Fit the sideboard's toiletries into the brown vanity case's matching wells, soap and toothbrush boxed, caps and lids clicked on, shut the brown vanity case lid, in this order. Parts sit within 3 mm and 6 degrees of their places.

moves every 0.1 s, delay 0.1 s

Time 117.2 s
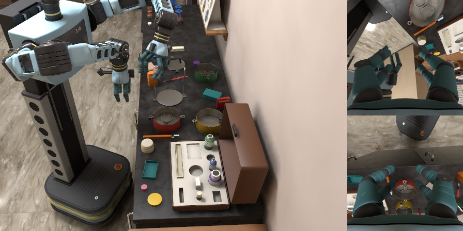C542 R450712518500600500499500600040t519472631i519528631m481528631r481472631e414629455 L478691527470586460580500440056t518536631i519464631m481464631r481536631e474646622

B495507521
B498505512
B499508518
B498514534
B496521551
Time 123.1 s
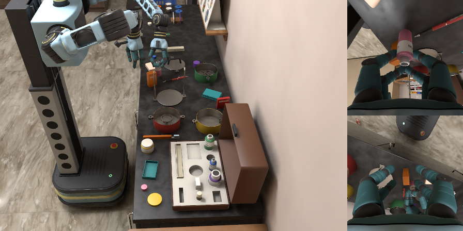C542 R456712578500600500457500590040t519472631i519528631m481528631r481472631e450629507 L482728596492586450599500484025t518520630i519479631m481495626r481506626e439661681

R526519519 L547462478500481500500
R539526524 L551465477500479500500
R547530522 L552467476500478499500
R548530517e512529527 L553469476500479499500
R537524510e507520519 L551472476500481499500
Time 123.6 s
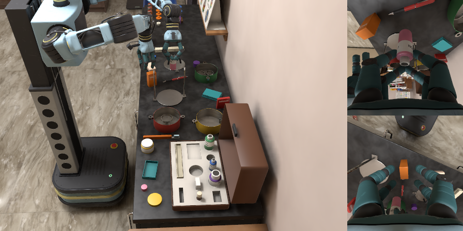C542 R470721587499600500457500590040t519472631i519528631m481528631r481472631e455637516 L503713588505587450599501511025t518520630i519479631m481494626r481506626e446655670

R523516504e504513512 L548474478500484499500
R510508501 L537480482500489499500
L525486488500493499500
R500501500 L512493493
L505497498
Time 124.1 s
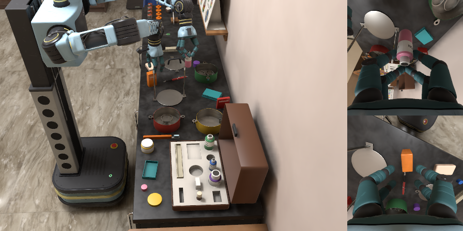C542 R479727588500600500457500590040t519472631i519528631m481528631r481472631e456643521 L520704580514587452596501529025t518520630i519479631m481494626r481506626e451652653

hold
hold
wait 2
R498502501500498500500
R497506502500496500500
R496515503499495500500
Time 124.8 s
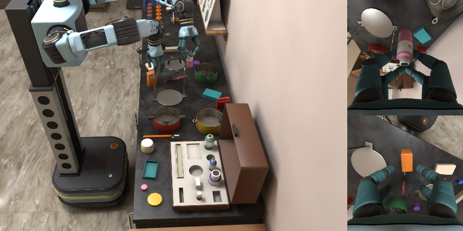C542 R479727589500600500457500590040t519472631i519528631m481528631r481472631e457643521 L521704580515587452595500530025t518520630i519479631m481494626r481506626e452652652

R496522502
R497522502500498500500
R498516501
R499508500
R499503499 Li500525490r500492496
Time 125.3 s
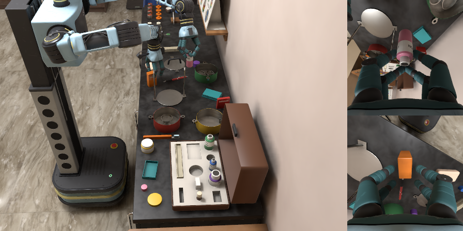C542 R478734590500600500453500588040t519472631i519528631m481528631r481472631e458647523 L521704580515587452595500530025t518520630i519479631m481494626r481506626e452652652

hold
hold
Rt500506500i500495500m500494500r500506500
Rt500512500i500489500m500488500r500512500
Rt500512500i500489500m500488500r500512500
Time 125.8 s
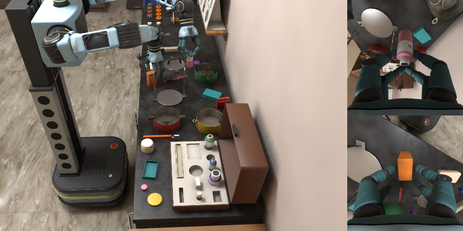C542 R478735590500600500453500588034t519475631i519526631m481526631r481474631e458648523 L521704580515587452595500530025t518520630i519479631m481494626r481506626e452652652

Rt500503499i500497499m500496499r500504499
Rt500507497i500489496m500490496r500510496
Rt500512494i500480492m500482492r500517492
Rt500515494i500476490m500479490r500521491
Rm500486493r500514493
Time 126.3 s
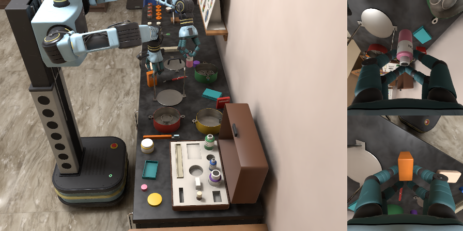C542 R478735590500600500453500588020t519483630i519520630m481507627r481493626e458648523 L521704580515587452595500530025t518520630i519479631m481494626r481506626e452652652

R497494499t500515495i500476490m500490496r500510496
R495488499500499500500 L497499500
R489475496500497500500e496483491 L492498500
R483464492500495500500 L485496500
R478453485500493500500 L472492499500499500500e494488519
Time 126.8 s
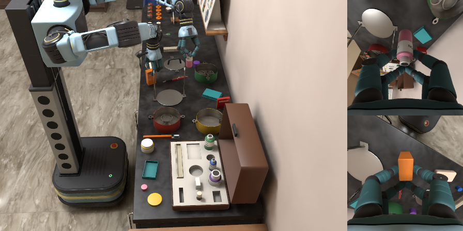C542 R476731589500600500451500587020t519483630i519519630m481506627r481494627e457645522 L520704580515587452595500530025t518520630i519479631m481494626r481506626e451652652

R476447479500491500500 L460488498e491483525
R479445472499488500500 L452487498500499501500e488480527
R482446467499486500500 L451487498
R488447462499485501500 L460489499500500502500
R493449459499484501500e479485456 L472493499
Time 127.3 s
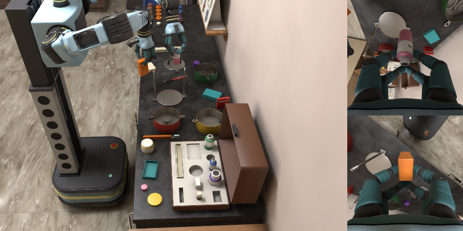C542 R468709579501600500438500579020t519483630i519519630m481506627r481494627e452633509 L504699579515587452595500531025t518520630i519479631m481494626r481506626e447645663

R500452455499483501500e478489456 L485496499
R506457452499482501500e477494458
R514463450499482501500e479501460
R521472450499482501500e483507466
R532484453499483500500e489511474
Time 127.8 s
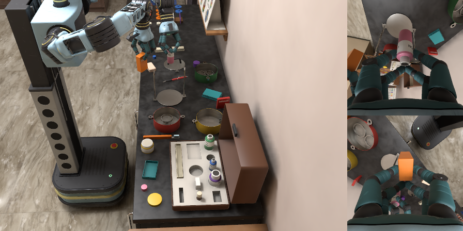C542 R470690559500600500421500561020t519483630i519519630m481506627r481494627e442629490 L499698579514587452595502531025t518520630i519479631m481494626r481506626e445642666

R540498457499484500500e495514482
R546513465499485500500e504517493
R549524474499486500500e511517503
R547532483499488500500e516518510
R543534490499491499500e517516514
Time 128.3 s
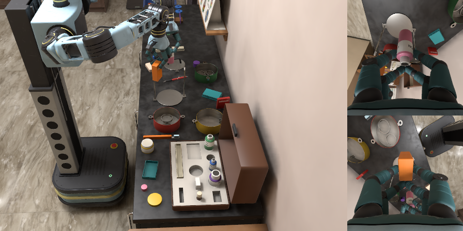C542 R488693544499600500409499541020t519483630i519519630m481506627r481494627e441635483 L499698579514587452595502531025t518520630i519479631m481494626r481506626e445642666

R532529495500494499500
R522521498500496499500
R511512499
hold
hold
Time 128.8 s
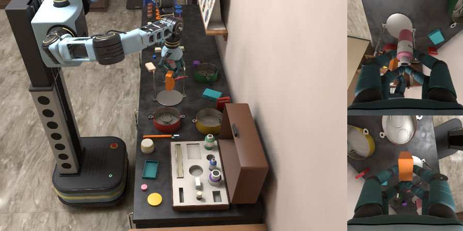C542 R499702542499600500406499534020t519483630i519519630m481506627r481494627e446640487 L499698579514587452595502531025t518520630i519479631m481494626r481506626e445642666

R499499500500500499500
hold
hold
Lt500486496i500525489 B500496500
B501489500
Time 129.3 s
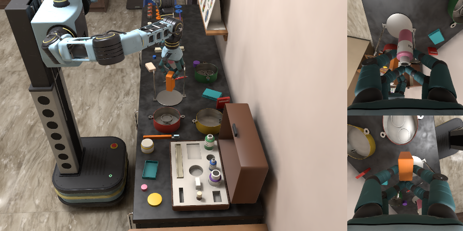C542 R500703542500600500406500534020t519483630i519519630m481506627r481494627e446640487 L499698579514587452595502531025t518520630i519479631m481494626r481506626e445642666

B502481500
B503473500
B503466499
B504459499
B505453499
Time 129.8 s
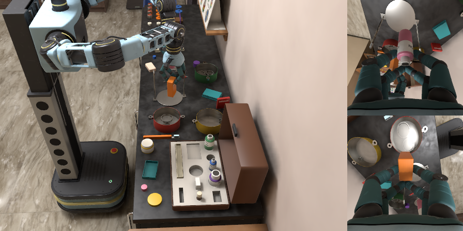C542 R501703529500600500406500534020t519483630i519519630m481506627r481494627e447640476 L501698566514587452595502531025t518521631i519480630m481494626r481506626e447642655

B505447500
B505442500
B506437500
B507434499
R499500499 B507432499
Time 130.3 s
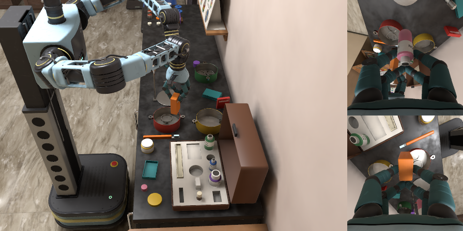C542 R505702500500600500406500534020t519483630i519519630m481506627r481494627e451640448 L505698537514587452595502531025t518521631i519480630m481494626r481506626e451642628

B506431499
B506430500
B507430500
B507432499
B506434499
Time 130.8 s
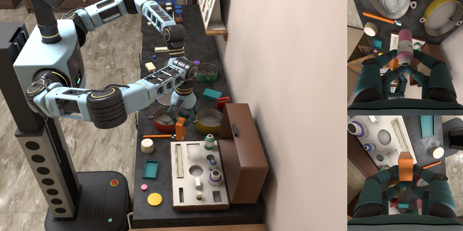C542 R510703464500600500406500534020t519483630i519519630m481506627r481494627e456640413 L510698501514587452595502531025t518521631i519480630m481494626r481506626e456642592

B506437499
B506441500
B505446500
B504451500
B504457499
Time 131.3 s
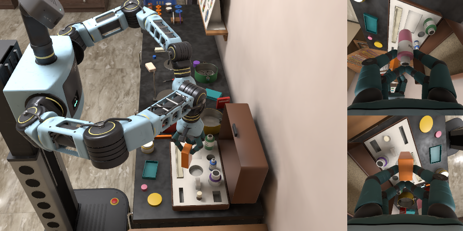C542 R515703433500600501406500534020t519483630i519519630m481506627r481494627e460640381 L514698469514587452595502530025t518521631i519480630m481494626r481506626e461642560

B504465499
B503472500
B502480500
B501487500
hold
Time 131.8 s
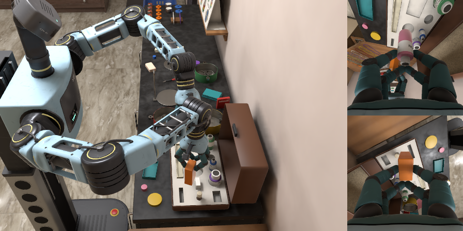C542 R517703417500600501406500535020t519483630i519519630m481506627r481494627e463640364 L516698454513587452595502530025t518521631i519480630m481494626r481506626e463642543

hold
hold
hold
hold
L500500499
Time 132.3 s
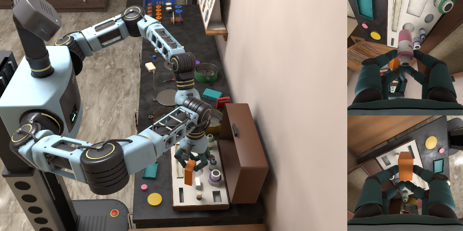C542 R517703417500600500406500535020t519483630i519519630m481506627r481494627e463640362 L516698454513587452595502530025t518521631i519480630m481494626r481506626e463642542

L504505501
L510512502
L521524504
L531535504500499499500
L538545504
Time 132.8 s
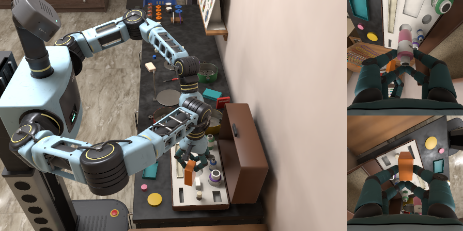C542 R517703417500600500406500535020t519483630i519519630m481506627r481494627e463640362 L521703454513587452595502530025t518521631i519480630m481494626r481506626e465645540

L540549503500499498500
L537549503
L531544503
L521533502
L512521501
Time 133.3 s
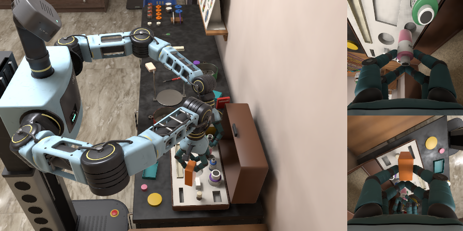C542 R517703417500600500406500535020t519483630i519519630m481506627r481494627e463640362 L537723455514587452595501531025t518521631i519480630m481494626r481506626e469659530

L505510501
L501504501
hold
hold
hold
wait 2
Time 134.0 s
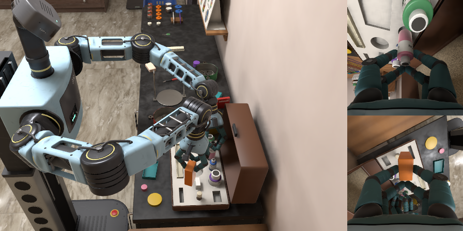C542 R517703417500600500406500535020t519483630i519519630m481506627r481494627e463640362 L539727456515587452595501531025t518521631i519480630m481494626r481506626e470663526

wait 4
L498499502
hold
hold
hold
Rt500514495i500475489
hold
hold
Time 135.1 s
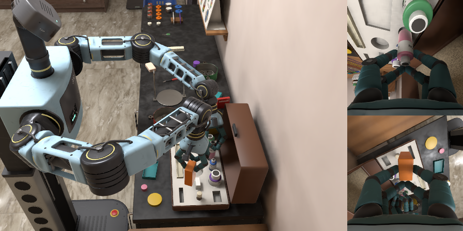C542 R517703417500600500406500535020t519483630i519519630m481506627r481494627e463640362 L539727456515587452595501531025t518521631i519480630m481494626r481506626e470663527

L498500500501500499500
L497502499
L497505499
L498508500
L499512500
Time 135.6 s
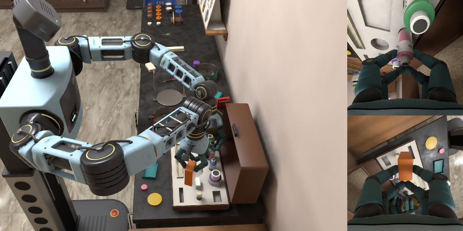C542 R517703417500600500406500535020t519483631i519519630m481506627r481494627e463640362 L539728456516587453595500531025t518521631i519480630m481494626r481506626e470663527

L499515501
L498514500
L498511501
L498506501
L499503501
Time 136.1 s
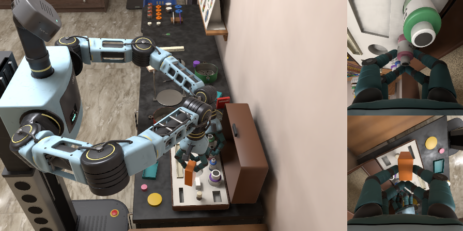C542 R517703417500600500406500535020t519483631i519519630m481506627r481494627e463640362 L539734456516587453595500531025t518521631i519480630m481494626r481506626e470666526

hold
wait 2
Lt500492498i500513496m500504498r500496498
Lt501500500i500500501m500501500r500501500
Lt500502500i500498500m500498500r500502500
Lt500504500i500496500m500496500r500504500
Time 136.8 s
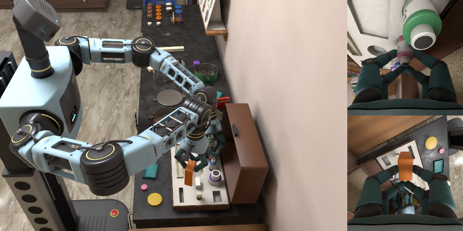C542 R517703417500600500406500535020t519483631i519519630m481506627r481494627e463640362 L539734456516587453595499531027t519522631i519479631m481494626r481507627e470667525

Lt500509500i500491499m500484502r500515502
Lt500510500i500490500m500482504r500517504
Lt500504500i500495500m500483503r500516503
Lm500489502r500511502
R502501501500499500500 L498496501
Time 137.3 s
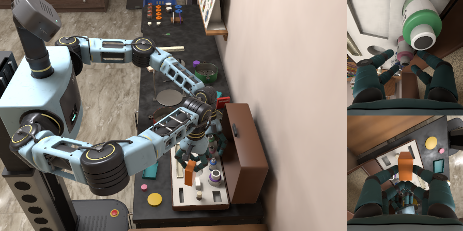C542 R517703417500600500406500535020t519483631i519519630m481506627r481494627e463640362 L539734456516587453595500531046t519532631i519469631m481477630r481523630e470667525

R508504502500497500500 L498492501m500496501r500504501
R518512503499493500500 L497483501
R529521505499487500500 L494472502500498500500
R536530505499482501500 L489463508500495500500
R539536504499479501500 L483459519500491500500
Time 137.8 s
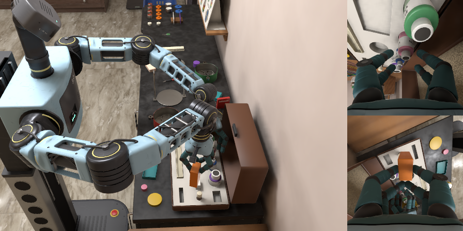C542 R522706418500600500404500528020t519483631i519519630m481506627r481494627e466643366 L538730456516587453595499532045t519530631i519469631m481471631r481530631e470664527

R537539504498479500500 L481461532500486500500
R533540503498481499500e517526539 L483467544500482500500
R525535502499486499500 L488476551499479500500e479472542
R516526501499491499500 L493484553499477501500
R508516500 L498490552500477501500
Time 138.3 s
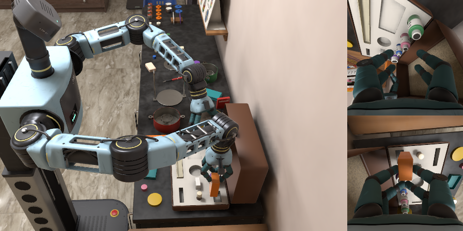C542 R537722419498600498400498500020t519483631i519519630m481506627r481494627e474653381 L533715469526587458586498551045t519530631i519469631m481470631r481530631e464650544

L501493550500476501500
R501502499 L504496548500476500500
L505498546500476500500
L506499544500477500500
L507500542500477501500
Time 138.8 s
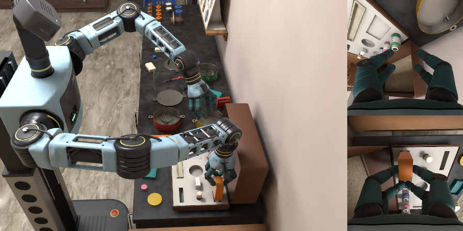C542 R540726419498600497400498497020t519483631i519519630m481506627r481494627e475656384 L534712490539586468564499577045t519530631i519469631m481470631r481530631e455644556

L507500535500481500500
L505500526501485500500
L503499515501491500500
L501499507
hold
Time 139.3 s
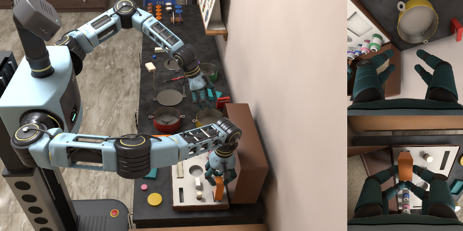C542 R540727419499600497400498497020t519483631i519519630m481506627r481494627e475656384 L537712505546587479541500591045t519530631i519469631m481470631r481530631e452643560

hold
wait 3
R498499500 L498499498
hold
R497499500
R498499500 L499499499
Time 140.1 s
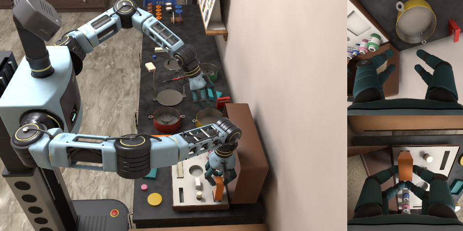C542 R540726419499600497400498497020t519483631i519519630m481506627r481494627e475656384 L537712505546587480540500591045t519530631i519469631m481470631r481530631e452643559

R498499500
hold
hold
R498501499501499499500
R498502498
R498505498
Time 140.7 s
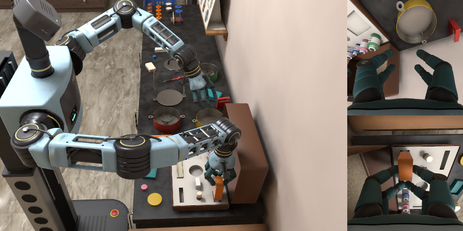C542 R540727419499600498400499496020t519483631i519519630m481506627r481494627e474656384 L537712505546587480540500591045t519530631i519469631m481470631r481530631e452643559

R499507499
R499511500500500499500
R499514500
R498514499
R498511499
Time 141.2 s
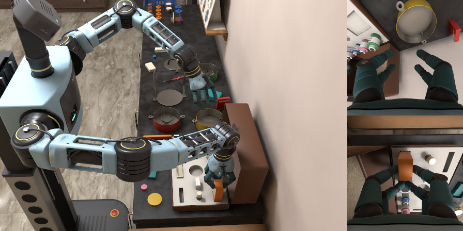C542 R540731419500600498400500496020t519483631i519519630m481506627r481494627e474658384 L537712505546587480540500591045t519530631i519469631m481470631r481530631e452643559

R498507499
hold
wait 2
Rt500507498i500487496m500495498r500505498 Lt500495500i500505500m500505500r500495500
Rt500501500i500501500m500499500r500499500
Rt500498500i500502500m500502500r500498500 Lt500495500m500505500r500495500
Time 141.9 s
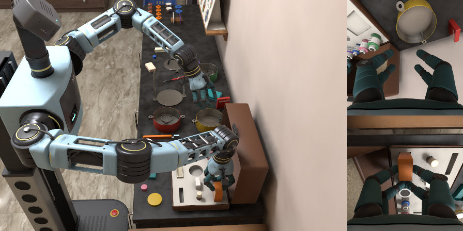C542 R540734419500600498400500496020t519482631i519519630m481506627r481494627e474660384 L537712505546587480540500591043t519529631i519470631m481471631r481529631e452643559

Rt500496500i500504500m500504500r500496500 Lt500495500i500505500m500505500r500495500
Rt500489500i500510500m500515502r500486502
Rt500483500i500517500m500523503r500478503 Lt500499500i500502500
Rt500488500i500511500m500522503r500479503 Lt500494498i500510497m500510497r500490497
Rm500515502r500485502 Lt500497499i500504499m500504499r500496499
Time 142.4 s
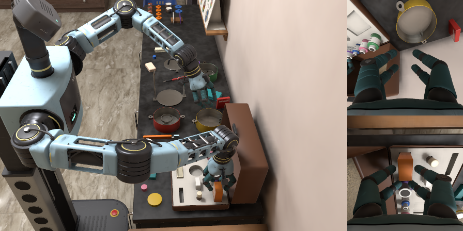C542 R540734419500600498400500496042t519471631i519529631m481518629r481481629e474660384 L537712505546587480540500591030t519522631i519477631m481478631r481522631e452643559

Rm500508501 Lt500492498i500511497m500511497r500489497
Rm500504500r500496500 Lt500502501i500497501m500496501r500504501
R499497500r500497500 L501500503500499500500i500496502
R499492500m500502500 L504500509500497500500m500493502r500507502
R498484501 L510501520500492500500t500502501
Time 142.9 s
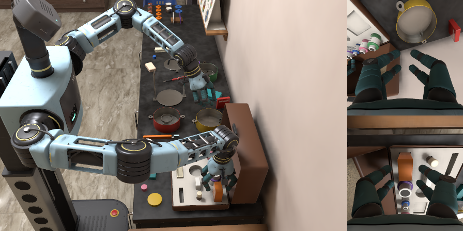C542 R540734419500600498400500496053t519465631i519535631m481533631r481466631e474660384 L537712505546587480540500592022t519519630i519481630m481482630r481518630e452643559

R496476502 L517502532500487500500
R488476508500502501500 L522503540500482499500
R478483517499504502500 L524504542500479499500
R466494526500506502500e498489495 L523504541500476499500
R456503534501508501500e498490495 L523503541500476500500e511509491
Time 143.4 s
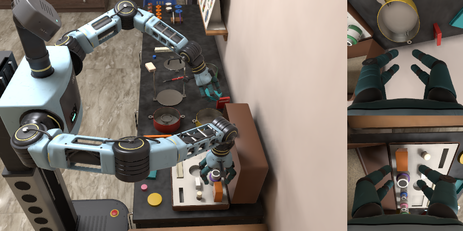C542 R537726422499600498400499498053t519465631i519535631m481534631r481465631e474655382 L545713518549587489522500597026t519521631i519479631m481479631r481521631e452644559

R450508538501511501500 L523503542500476500500
R447508541501514500500 L524503543500478500500
R447507544501516499500 L522503539500481499500
R448505545501518498500e502492512 L518502531501486499500
R448503546500520498500e503491519 L511501520501492499500
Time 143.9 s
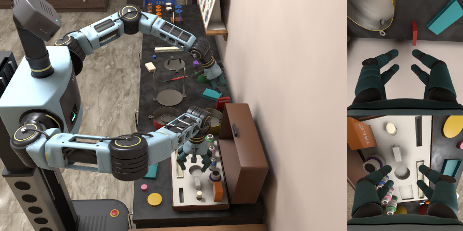C542 R517728438500600498401500514053t519465631i519535631m481534631r481465631e473651380 L555715536549587505490501599026t519521631i519479631m481479631r481521631e456648556

R448503546499522499500e504491527
R448503546499523499500e504494531
R448505546499522500500e504497536
R449507545500521500500e503500537
R449508544501521501500e502503537
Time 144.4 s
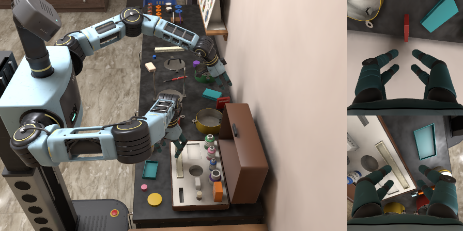C542 R496730457502600497410503544053t519465631i519535631m481534631r481465631e474647391 L558716542550586509483500598026t519521631i519479631m481479631r481521631e458650554

R452510541502519501500e500503534
R457512536503515501500
R467512527503511501500
R479510517503506501500
R489507508
